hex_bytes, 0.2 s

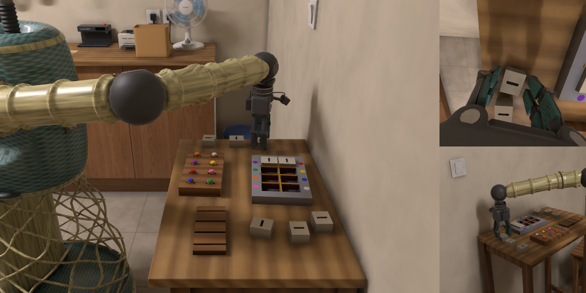R 129 533 1136, 0 100 0, -24 0 -97, 55. Camera 571, 0 45 89, 100 0 0

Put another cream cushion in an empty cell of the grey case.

7FE7FA7FE800800800B6D
